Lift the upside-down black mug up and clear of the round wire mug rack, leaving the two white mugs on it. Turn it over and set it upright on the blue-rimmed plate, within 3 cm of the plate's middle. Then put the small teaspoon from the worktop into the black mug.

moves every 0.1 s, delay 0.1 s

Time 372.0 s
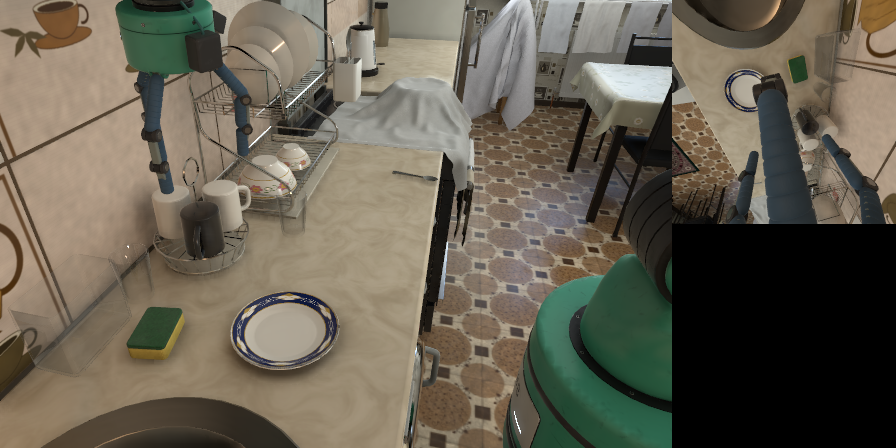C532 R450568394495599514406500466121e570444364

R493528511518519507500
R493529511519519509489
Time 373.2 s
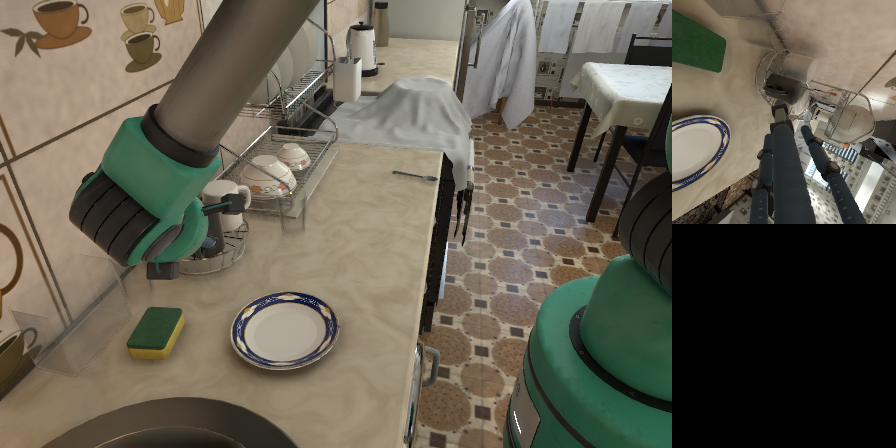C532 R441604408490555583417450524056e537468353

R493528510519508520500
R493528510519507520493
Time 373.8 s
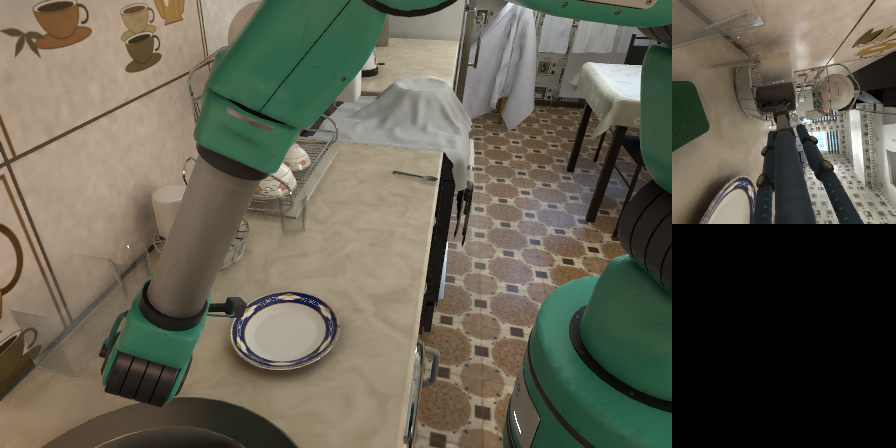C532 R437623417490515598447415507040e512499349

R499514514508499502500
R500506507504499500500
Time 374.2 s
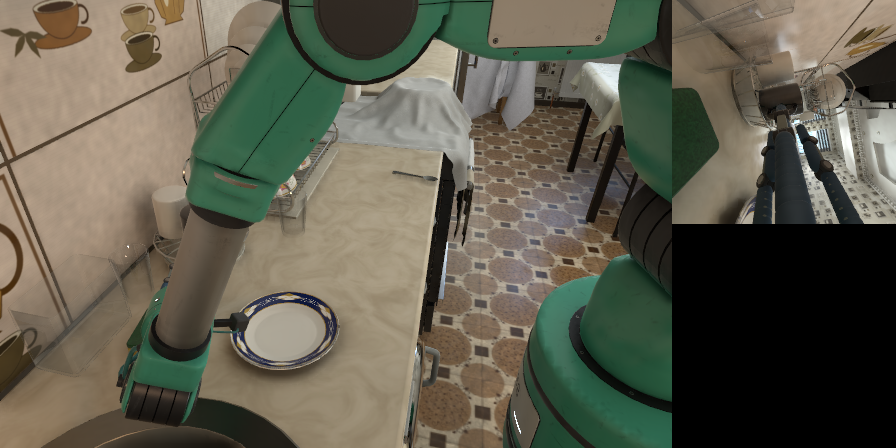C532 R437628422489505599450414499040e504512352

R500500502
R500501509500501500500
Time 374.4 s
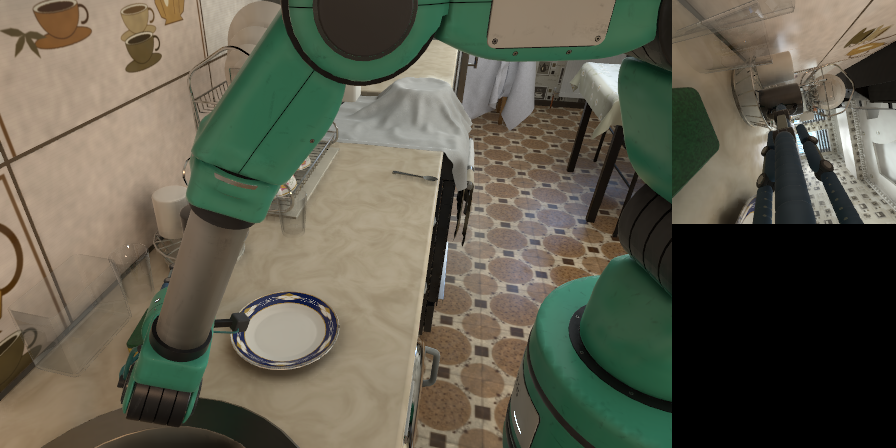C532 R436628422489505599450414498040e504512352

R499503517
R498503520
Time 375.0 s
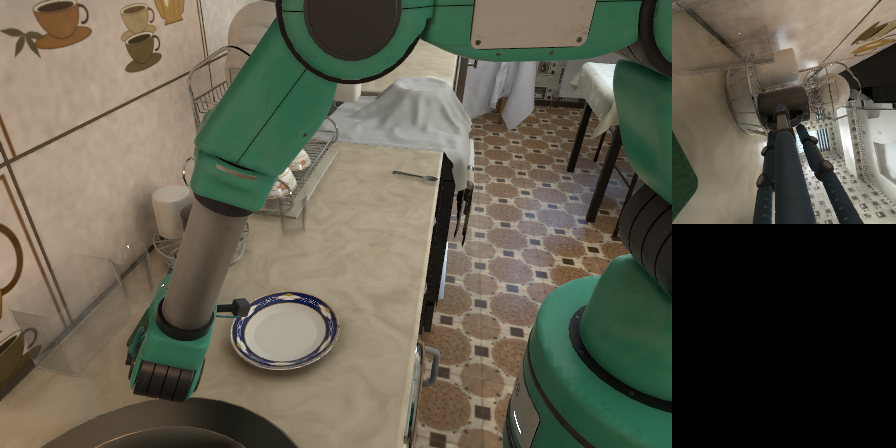C532 R436630433490505599450414499040e503513358

R499500512
R499500508
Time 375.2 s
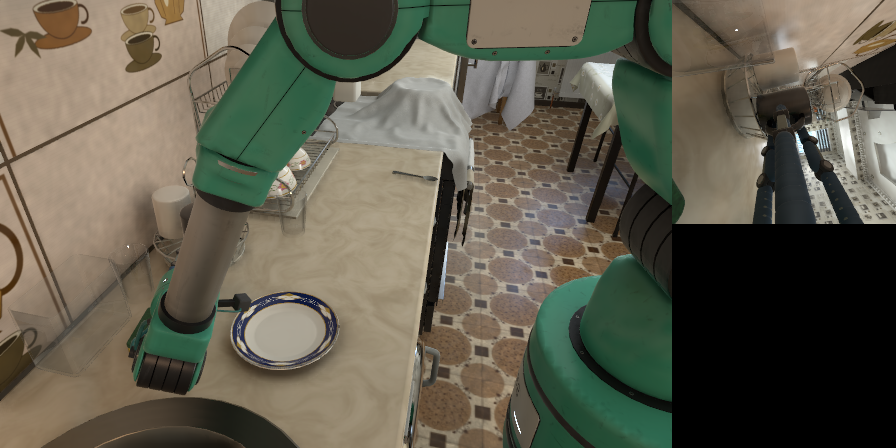C532 R435630436490505599450414499040e503513360

hold
hold
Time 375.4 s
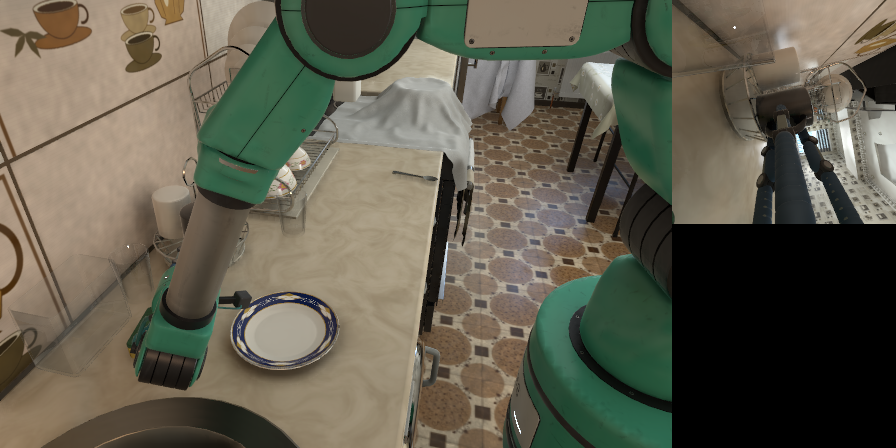C532 R435630437490505599450414499040e503514361

R500500500500500500460
hold
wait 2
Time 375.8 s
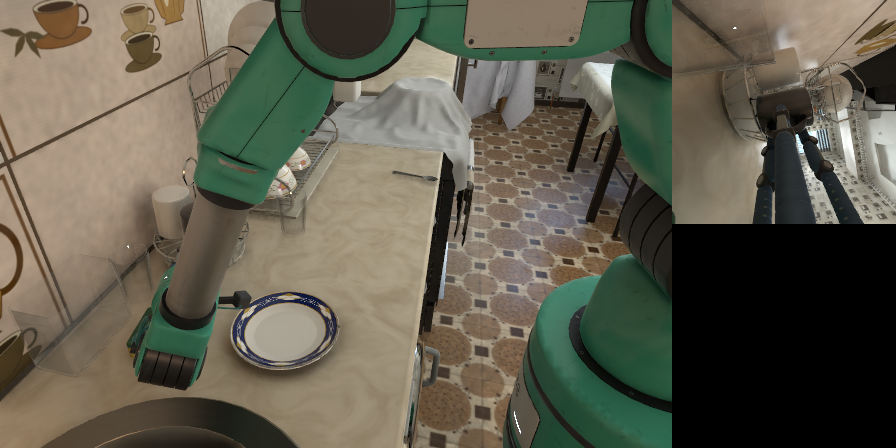C532 R435630437490505599450414499041e503514361

hold
hold
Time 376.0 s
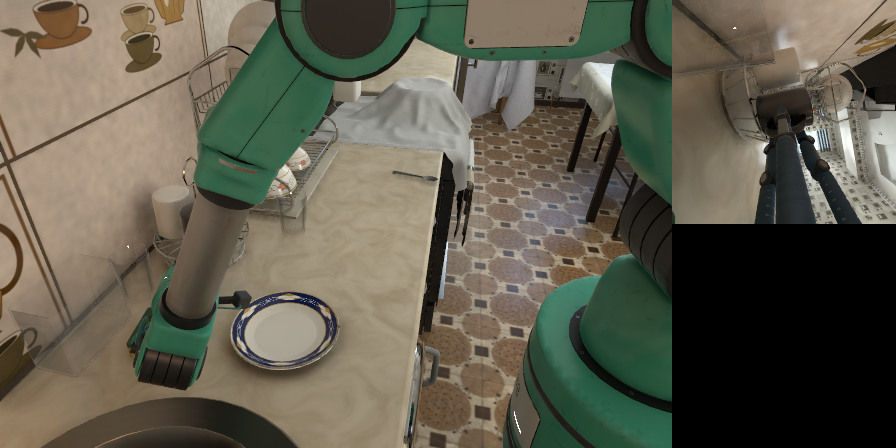C532 R435630437490505599450414499020e503514361

hold
hold
R502491499
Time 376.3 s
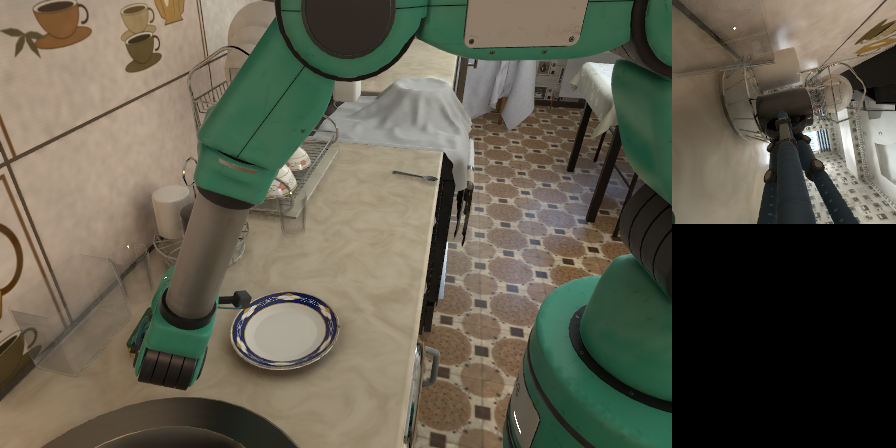C532 R435630437490505599450414499018e503514361

R503482498
R503472496
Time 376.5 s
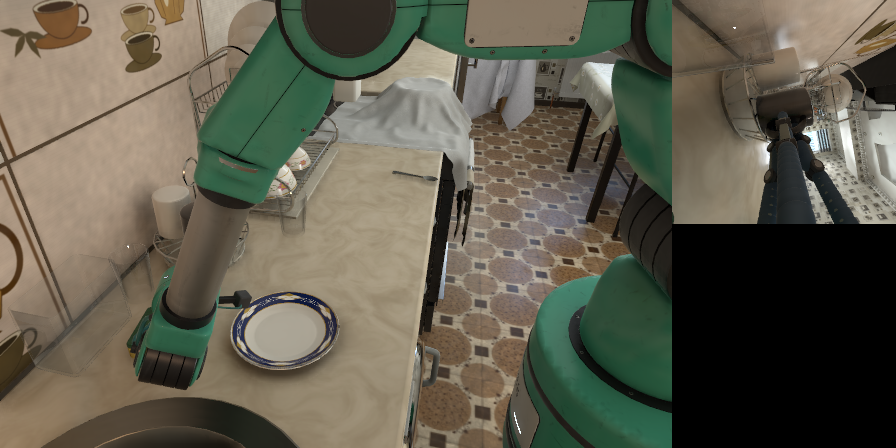C532 R435629437490505599449414499018e503513361

R503470496
R503473497501501501500
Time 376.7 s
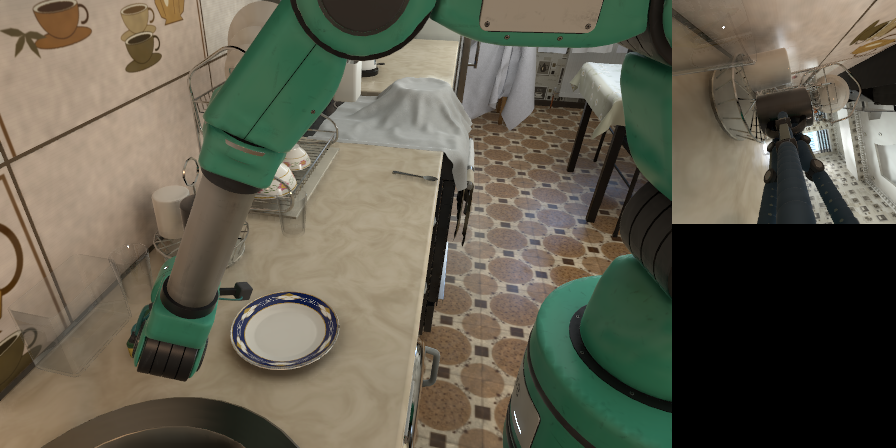C532 R436624436490505599449414499018e506508360

R503479498
R501489499
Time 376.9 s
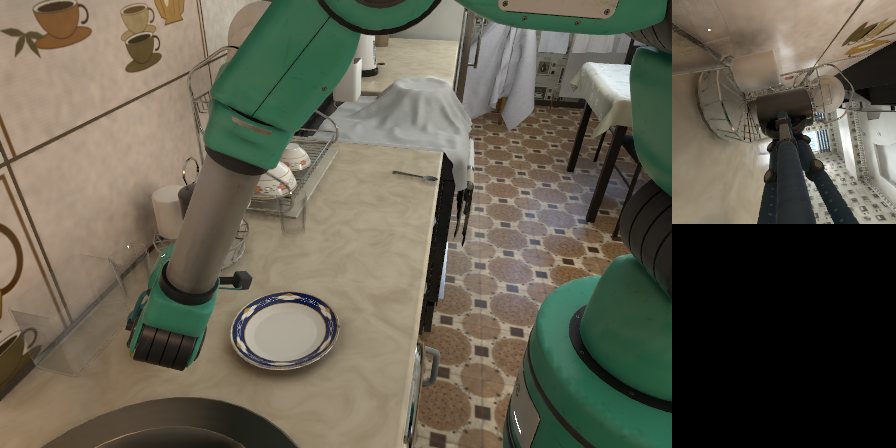C532 R437618435490505599450414500018e509503360

hold
R500499500
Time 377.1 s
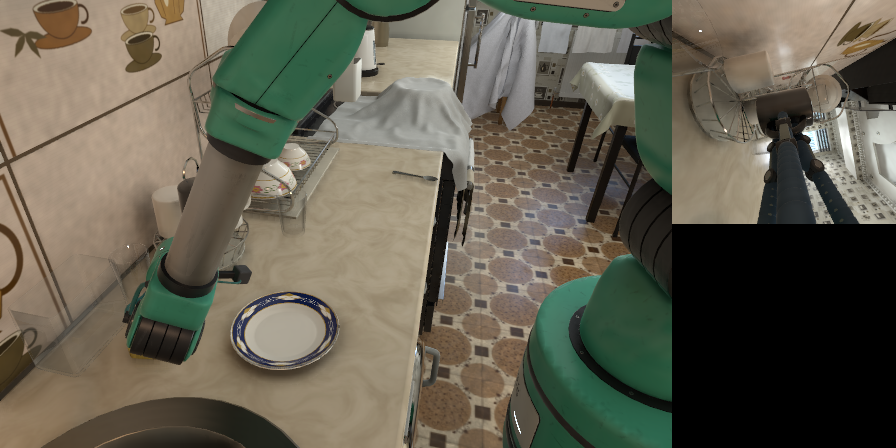C532 R437615435490505599450413500018e510501360

hold
hold
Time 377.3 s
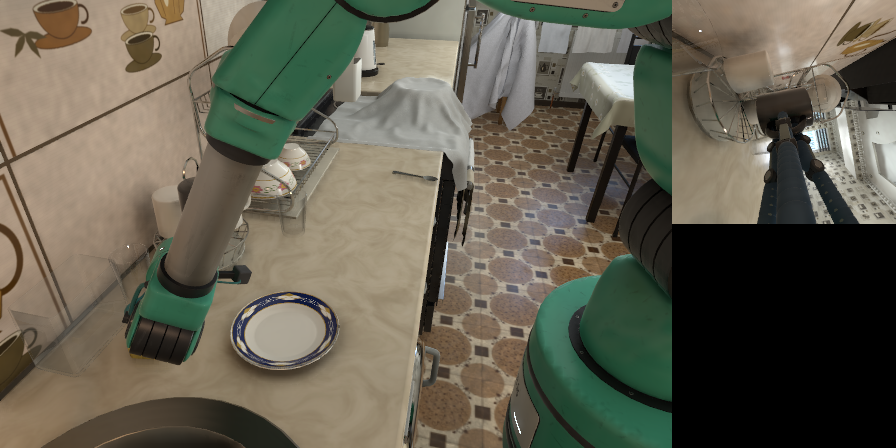C532 R437615435490505599450413499018e510502360

hold
R507498489501500499500
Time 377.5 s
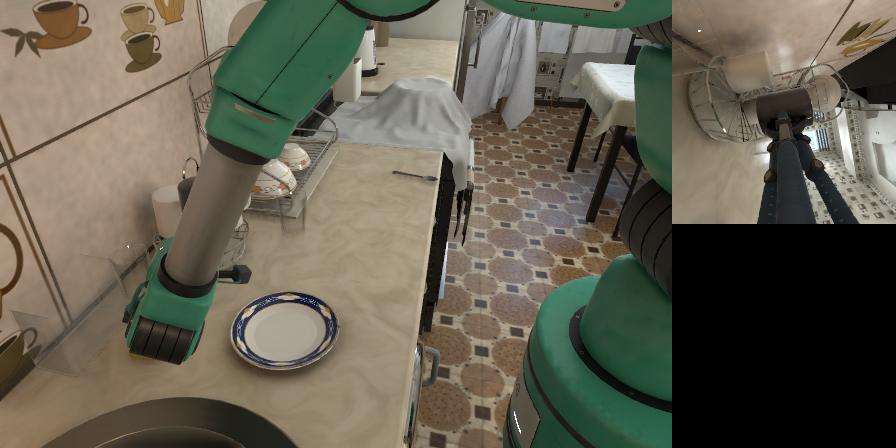C532 R437615435490505599450413499018e510502360

R515498478501499496500
R520499473503496482500
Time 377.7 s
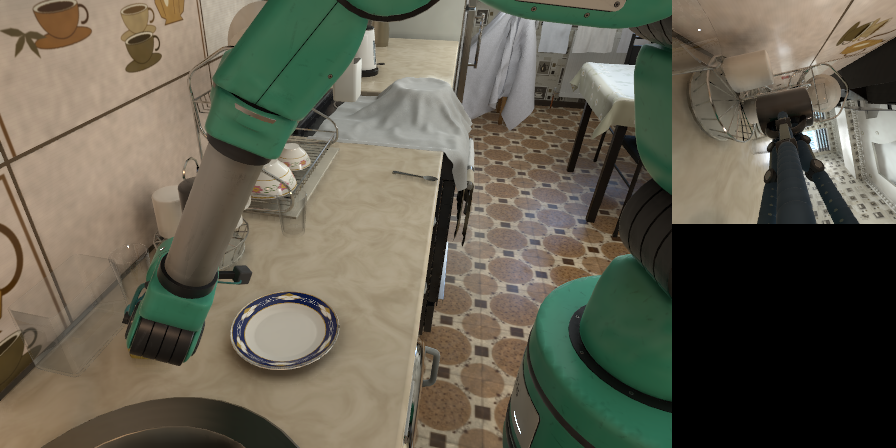C532 R438615433490505599449414499018e511501359

R522501475505494468500
R522503478507494461500
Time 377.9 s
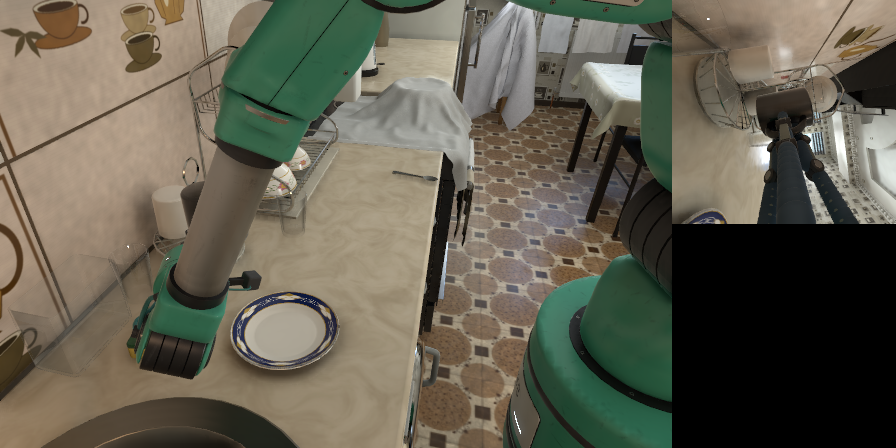C532 R442615427488505599440420496018e513499355

R521503480509493459500
R519504482510493459500
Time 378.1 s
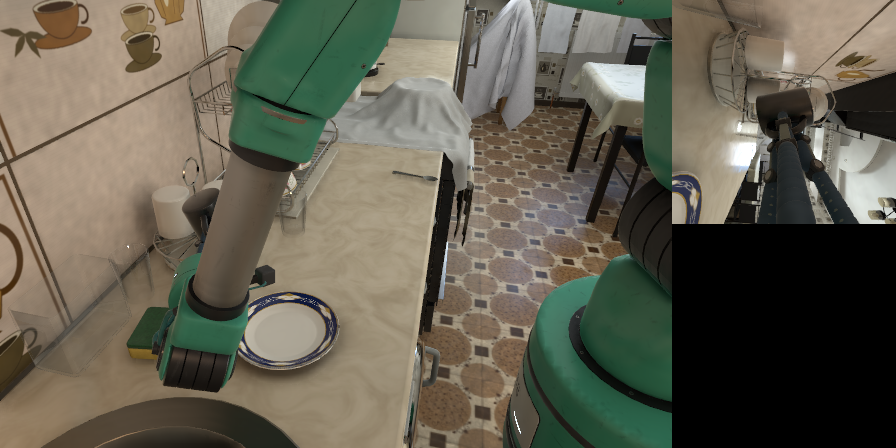C532 R447615422484505599420441489018e514496352

R519503482511493459500
R519503482511494460500
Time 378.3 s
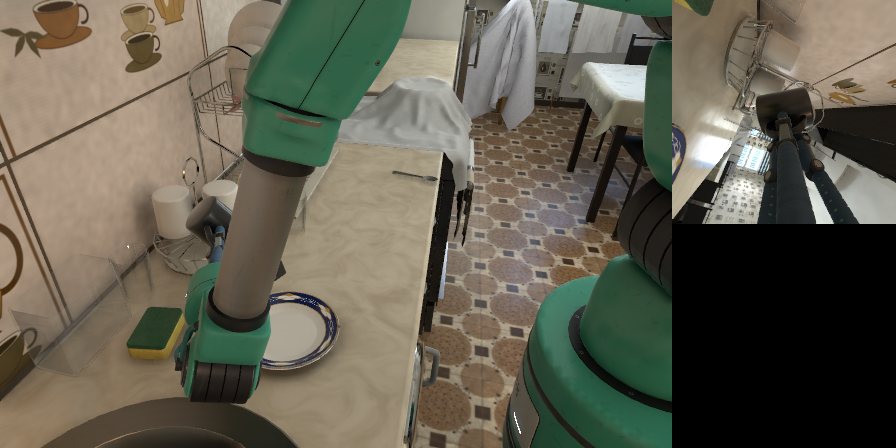C532 R451616418479504598407469481018e515495350

R519504482512494460500
R519503482513493460500
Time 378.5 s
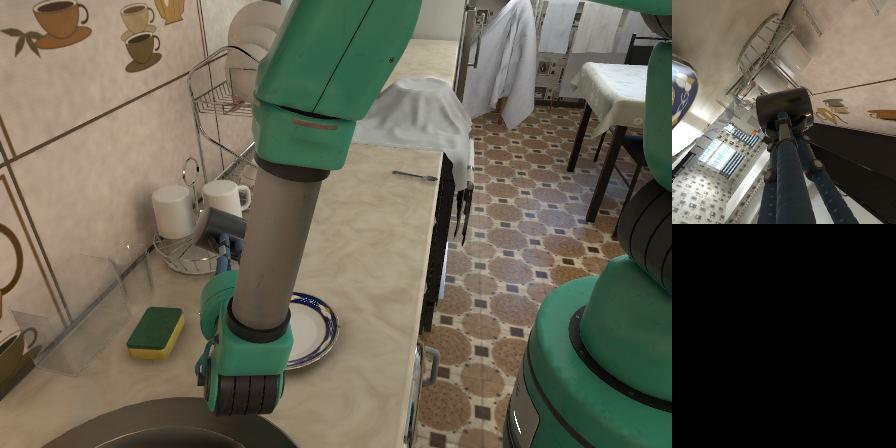C532 R455617414475504597403501475018e515493347

R519504482514493460500
R519503482515494461500
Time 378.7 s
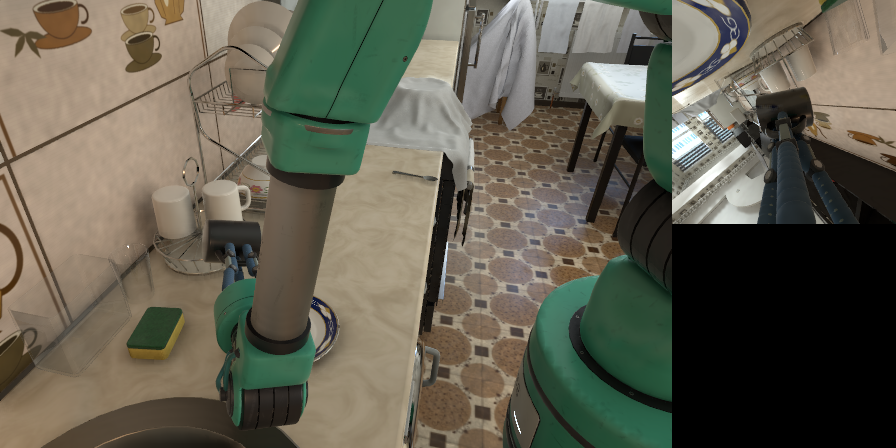C532 R459618410470503595410532471018e515492344

R519504482516494462500
R520504483517493462500
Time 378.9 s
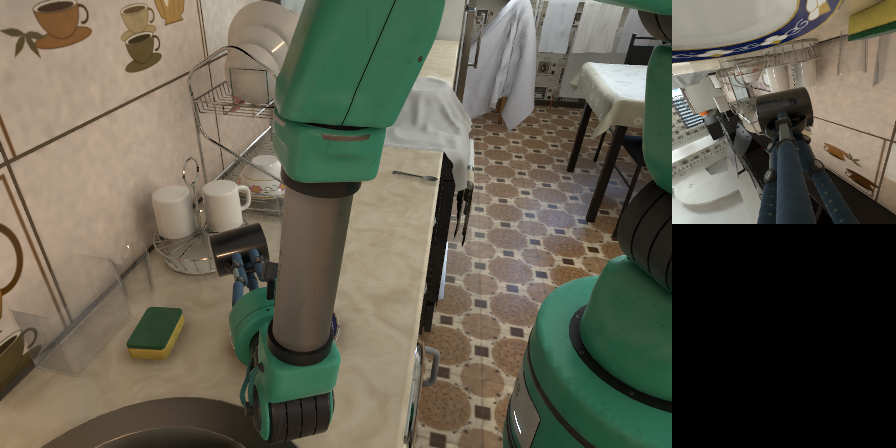C532 R463619406466503594426560471018e515492341

R519503482518493462500
R518503482519494462500
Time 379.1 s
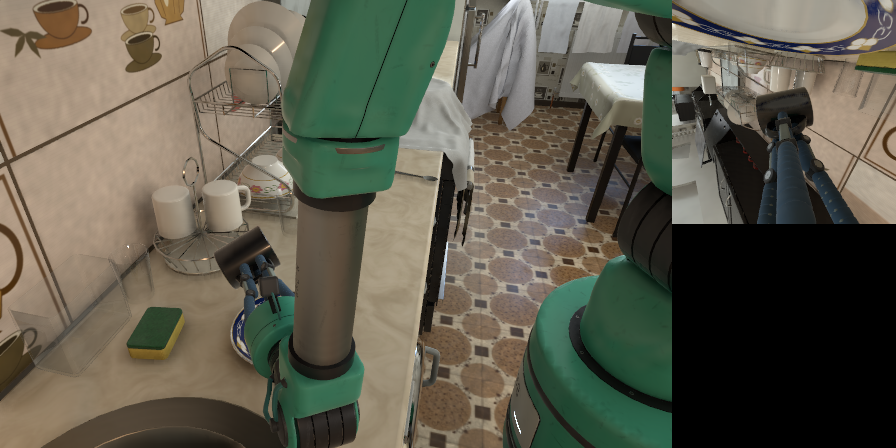C532 R468620402462502592448582476018e515492338

R519504482519494463500
R519504482520494464500
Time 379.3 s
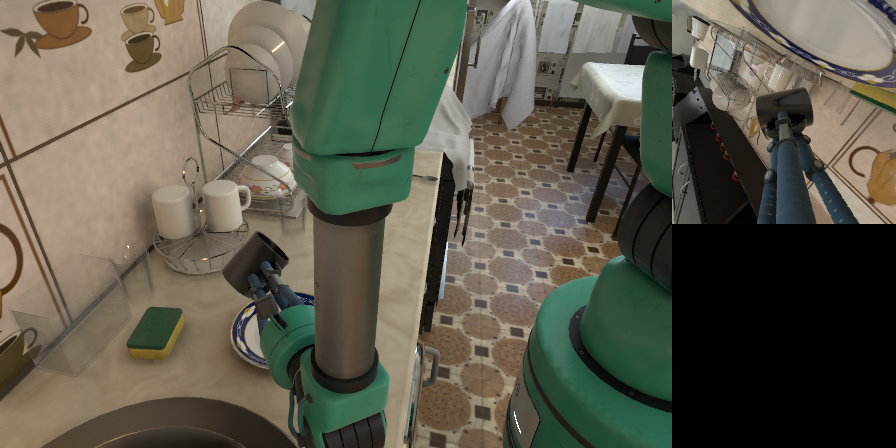C532 R472621398458502591475596487018e514492334

R519504482521494464500
R517509483521494466500
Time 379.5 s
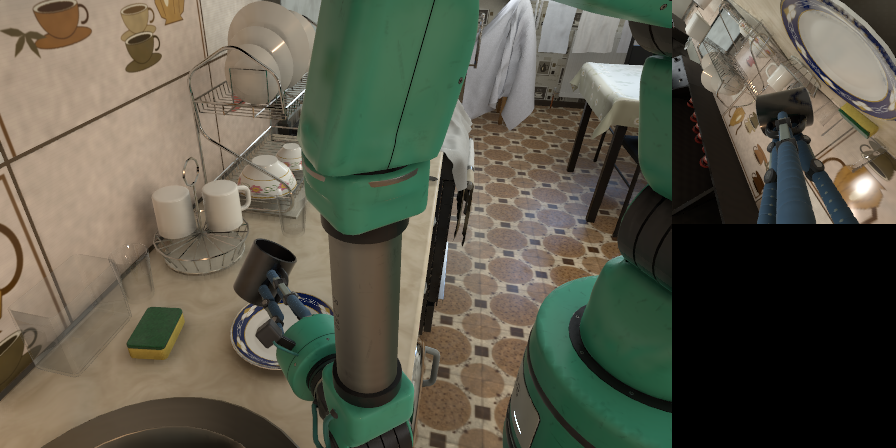C532 R476622394453501589503600500018e513493329

R515516486518495471500
R509521491511497483500
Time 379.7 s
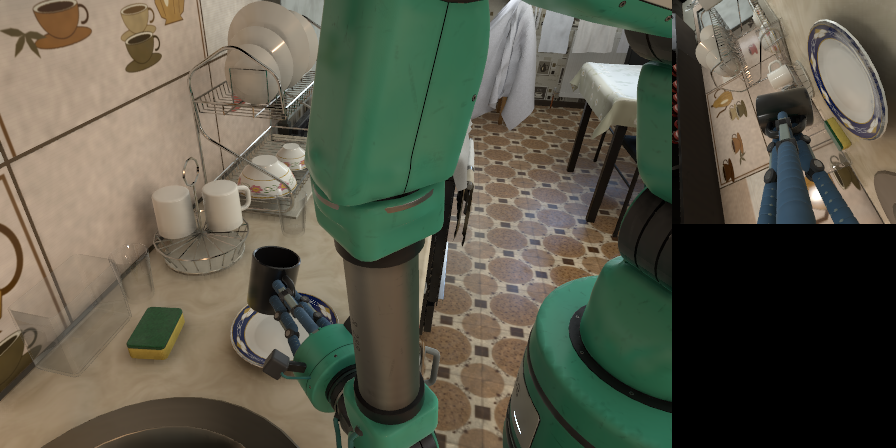C532 R480623390450501586529594516018e512495324

R503521497505499494500
R501514500
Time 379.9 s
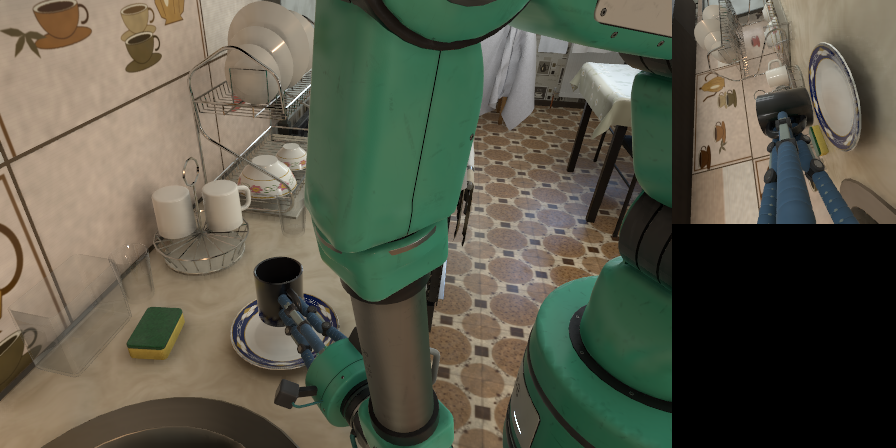C532 R482628388448501585542587525018e510500320

hold
hold
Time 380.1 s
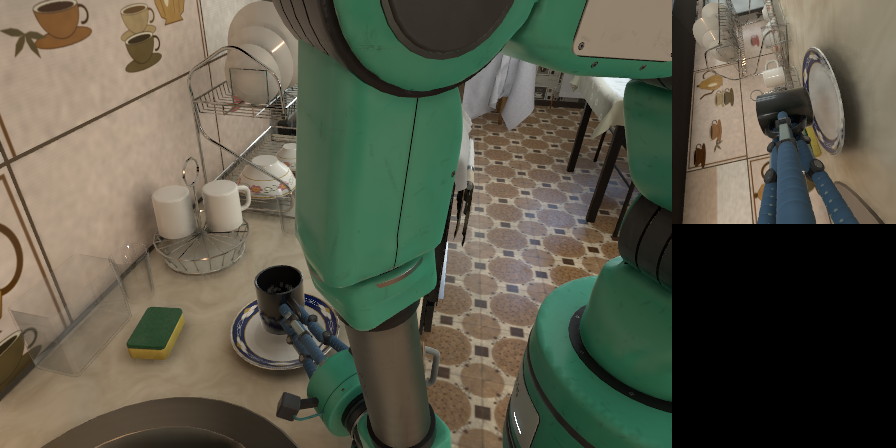C532 R482632388447500585543586527018e507505319

hold
R500504500
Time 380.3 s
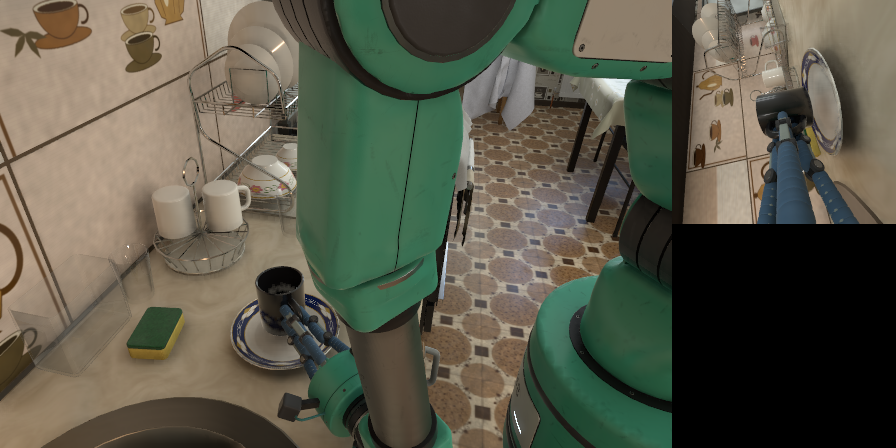C532 R483632388447500585543586526018e507505319

R501509501
R501511501
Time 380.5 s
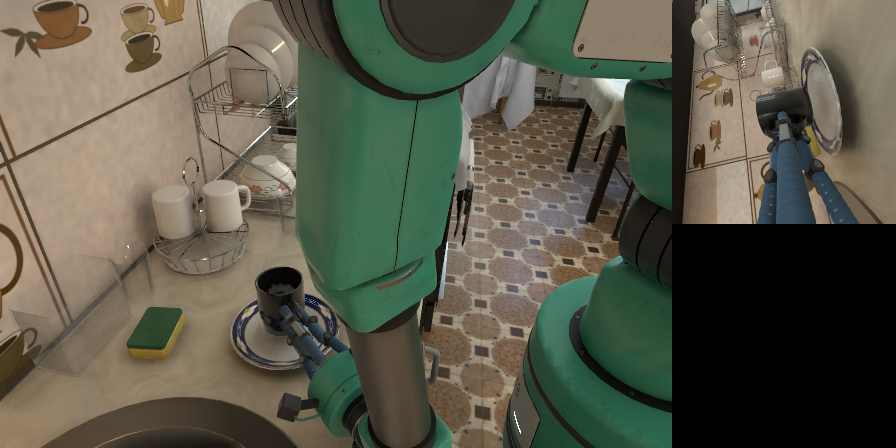C532 R483633388447500585543587526018e507505319

R501509500
R501507500
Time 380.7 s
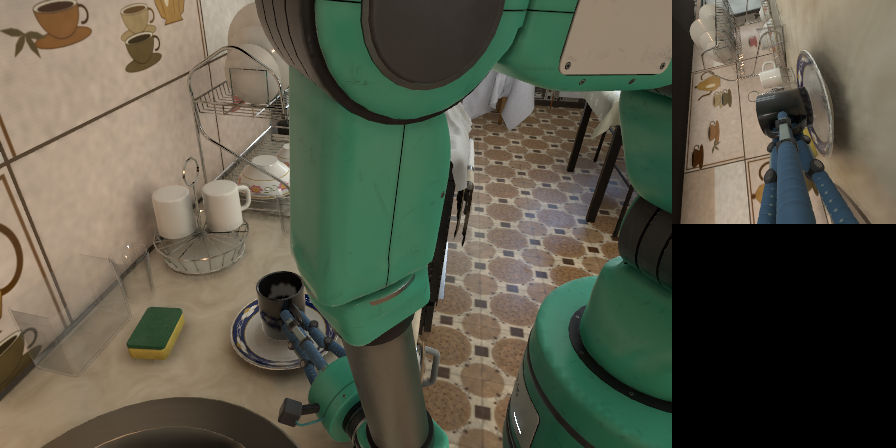C532 R483635388447500585543587526018e505509319

R500506500499500500514
R500503500
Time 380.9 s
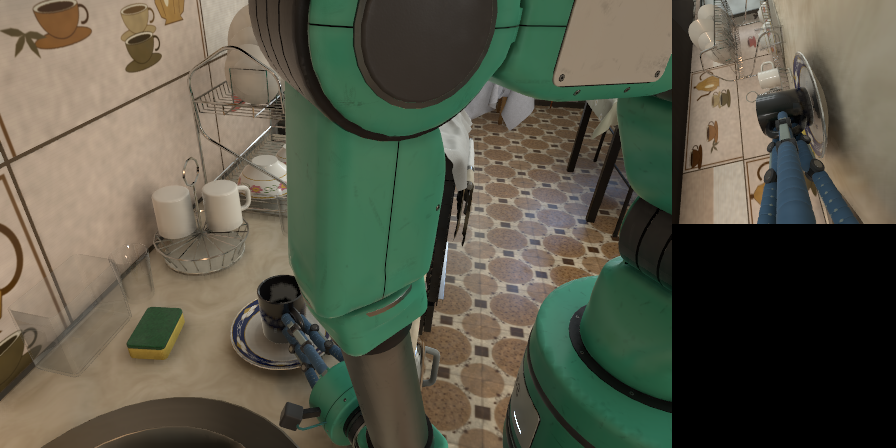C532 R483637388447500585543586526018e505510318

hold
R500500500
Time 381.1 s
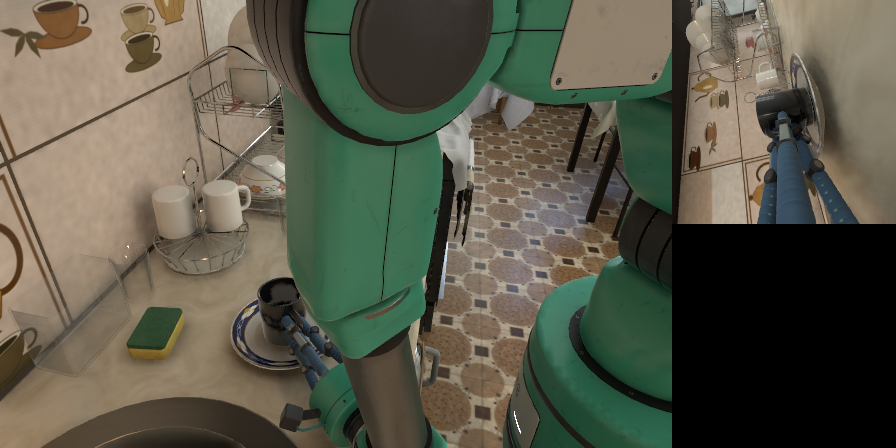C532 R483638388447501585543587525021e504511318

hold
hold
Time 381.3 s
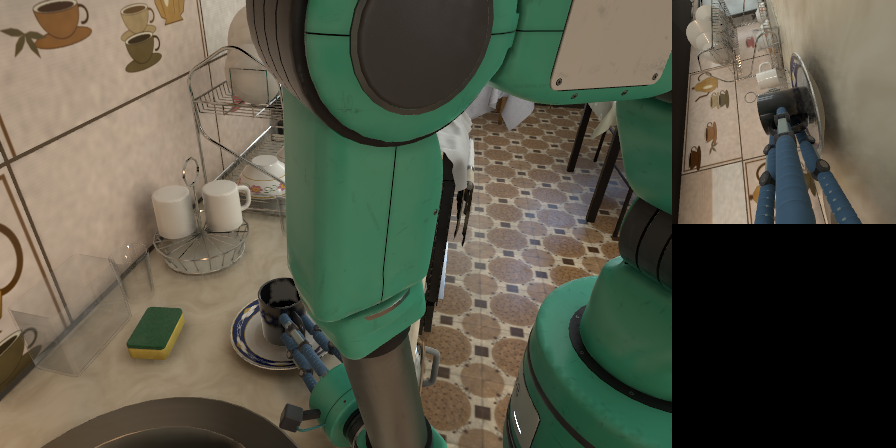C532 R483638388447501585543587526032e504511318

hold
R506499490
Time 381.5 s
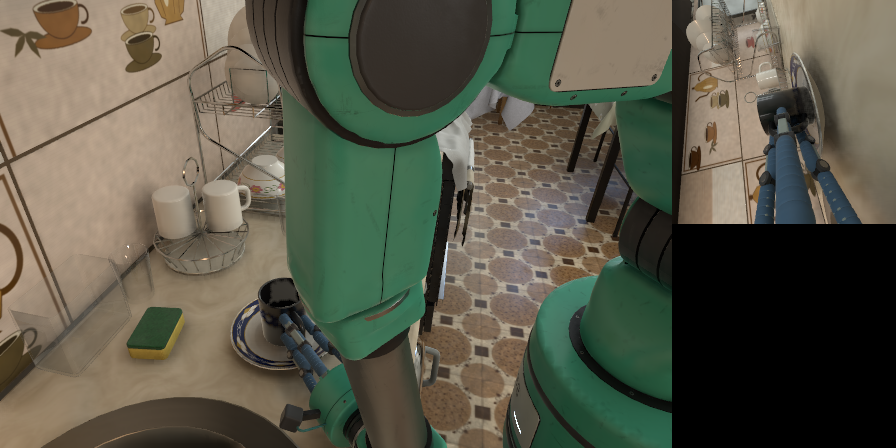C532 R483638388447501585543587526032e504511318

R514497480
R523494473497500503500e526492468
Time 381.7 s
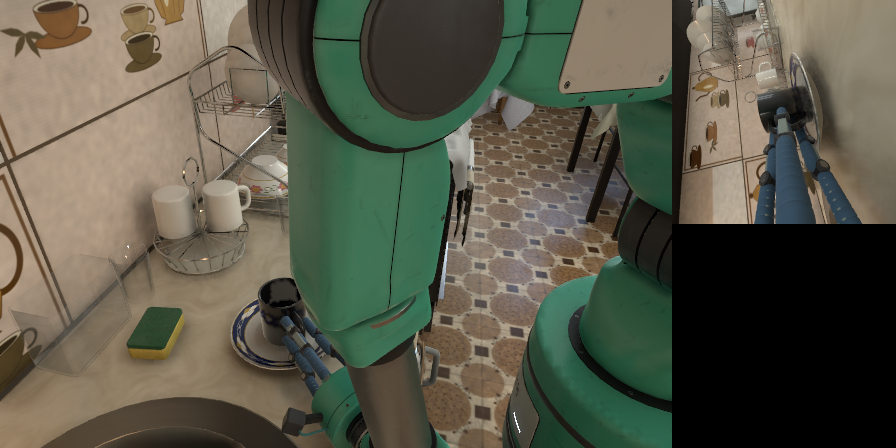C532 R485638385447501585543587526032e505511316

R528493477492502507500e532484470
R530491496483504514500e531471492
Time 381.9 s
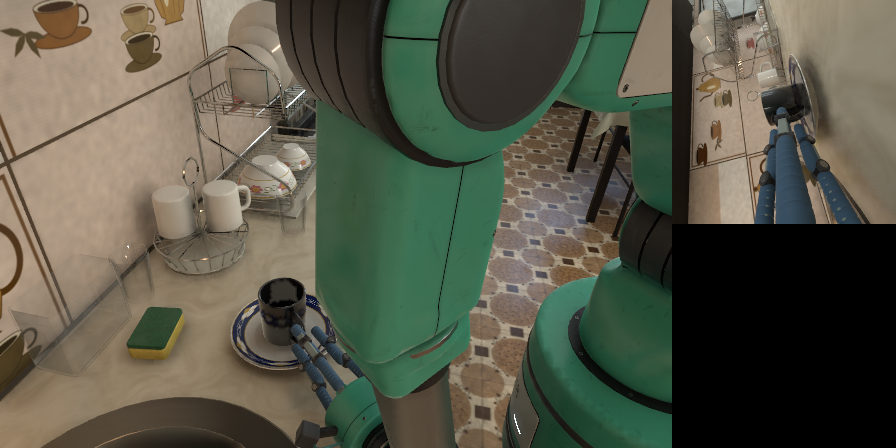C532 R490637379447502585540589523032e510509309

R527489518474507522500
R524492535470509526500
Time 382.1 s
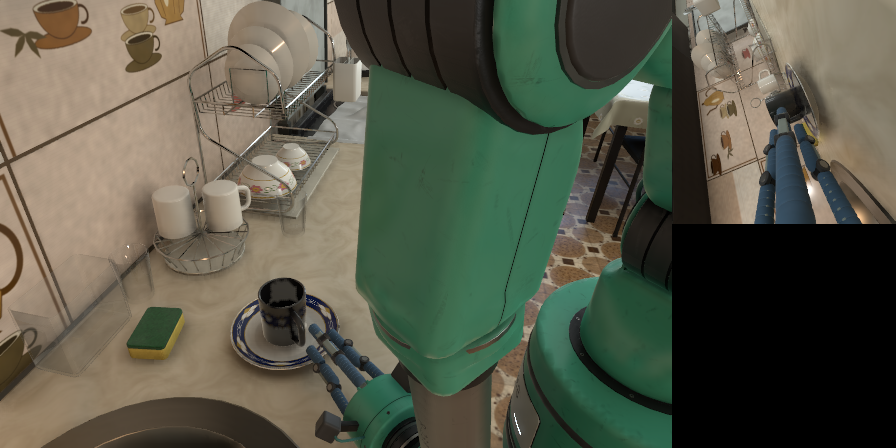C532 R496634379449508586529595508032e517504306

R520496540469511528500
R516499543470514527500
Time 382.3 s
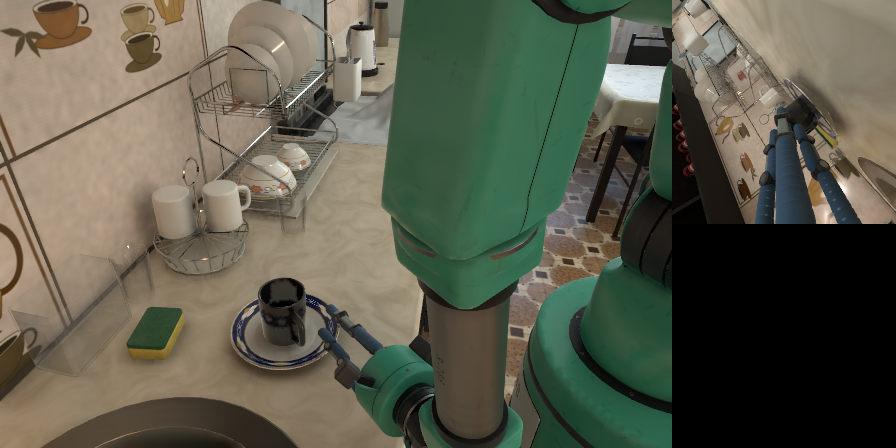C532 R501633387452518586508598485032e522495314

R514500544471515526500
R512501542474516525500
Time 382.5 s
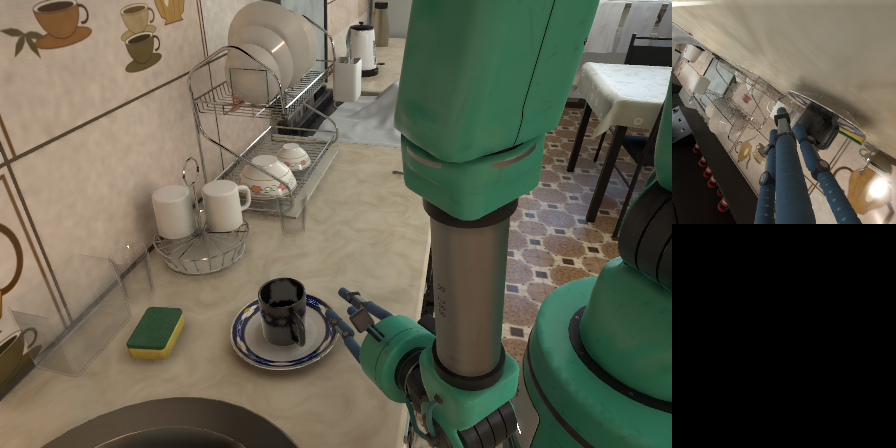C532 R504633397457527586486592463032e526487327

R511501541476517523500
R511501538478517522500
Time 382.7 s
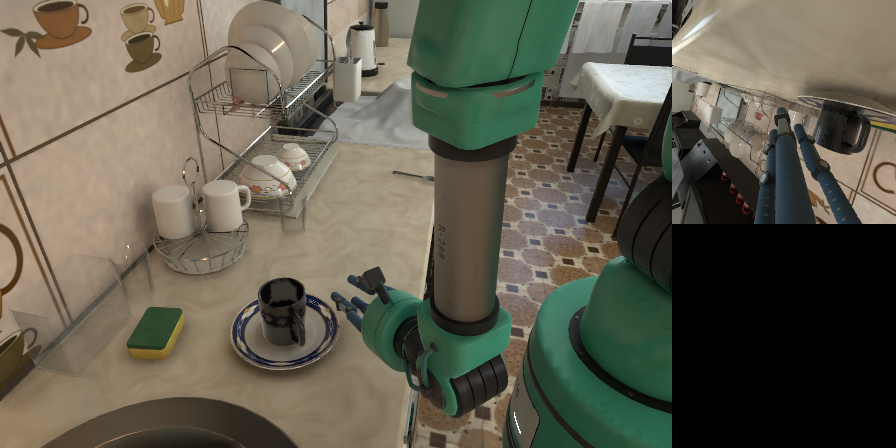C532 R507634406461536585464579450032e532481340

R510500537479517521500
R510501536480518520497
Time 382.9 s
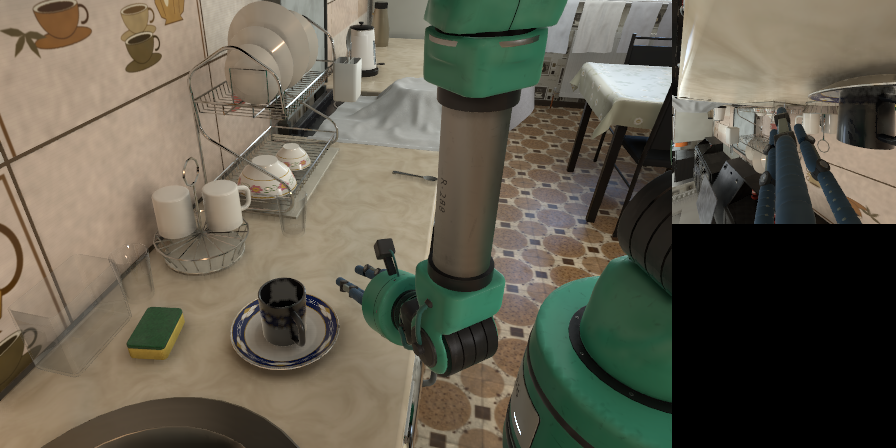C532 R509634414465543583446563444032e538475351

R511501536481519520500
R511501536482520519500
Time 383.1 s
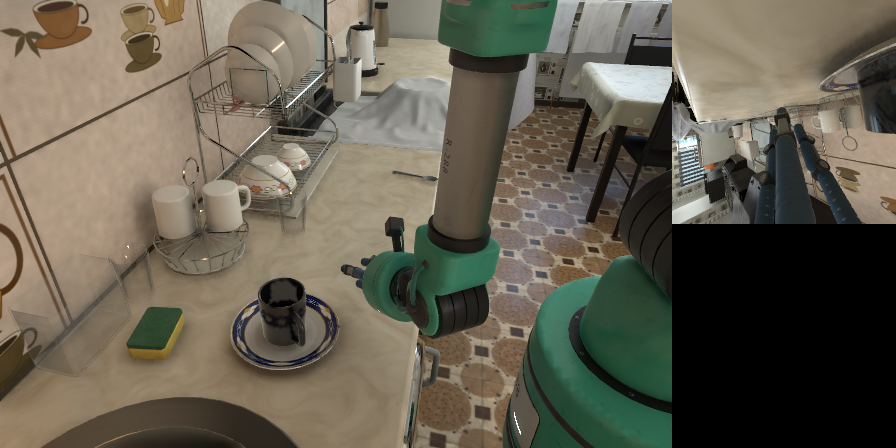C532 R511634422469550581430545445032e546471360

R511500537482522519500
R511500538482524520500
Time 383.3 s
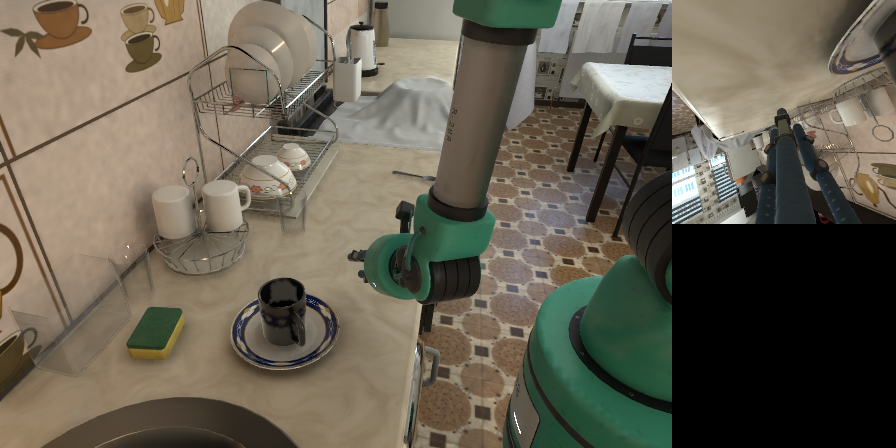C532 R514635430473557578417527452029e554468366

R511500540482526520500
R512501543482529520500
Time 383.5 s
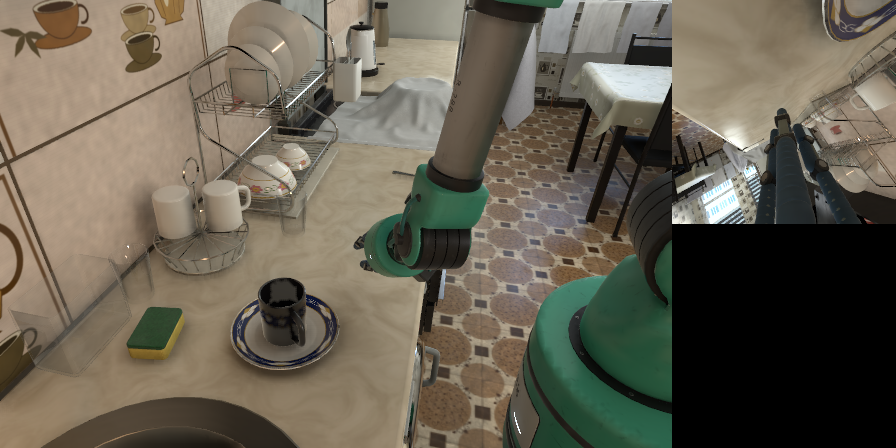C532 R516635438478563574406507466029e561465371

R512501545482532520500
R513500546483534519500
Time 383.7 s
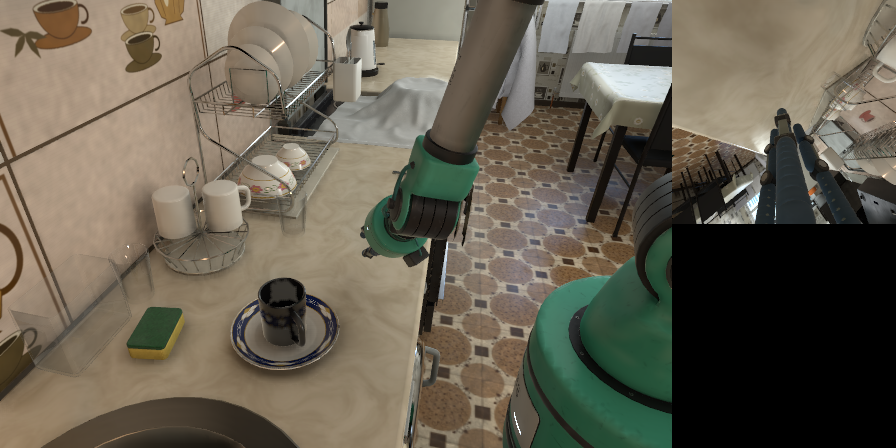C532 R519635448483570569401489488029e567463375

R513500545484535518500
R512500546485537517500
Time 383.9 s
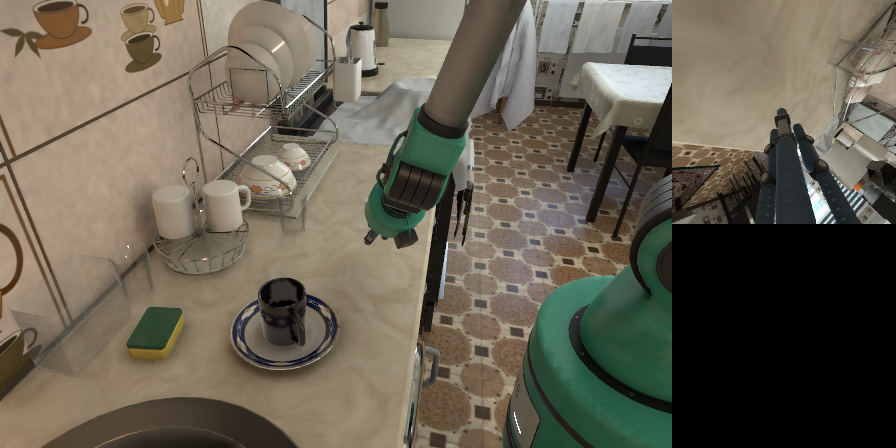C532 R521635458489577563405474515029e570462380

R512501546487538516500
R512501543489537513500
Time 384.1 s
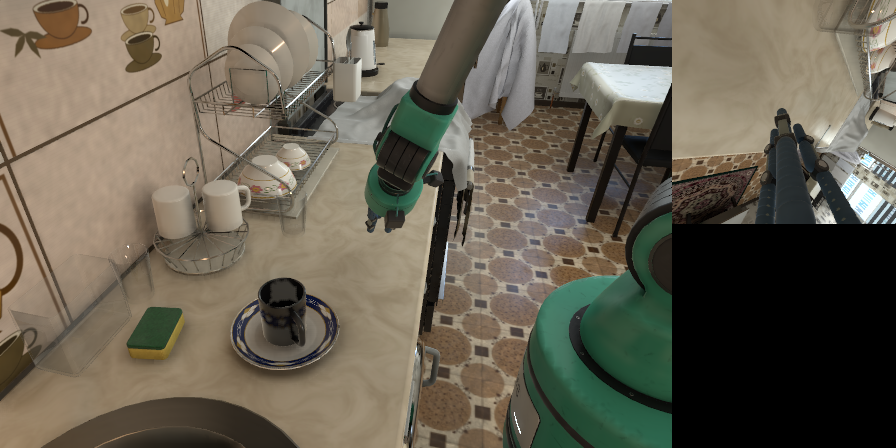C532 R524635468496583556417466544029e570460386

R512501541490535511497
R511501540492535510500
